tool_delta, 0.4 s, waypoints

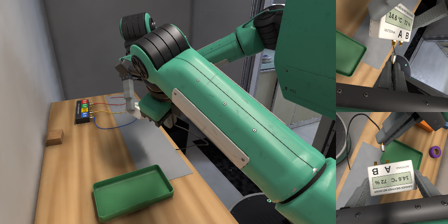R -63 235 509, 8 85 -52, -55 -39 -74, 84. L 4 245 454, 8 85 53, 63 -45 63, 5. Camera 404, 0 44 90, 100 0 0

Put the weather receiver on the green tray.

R500500500500500500490 L511496501500500499495
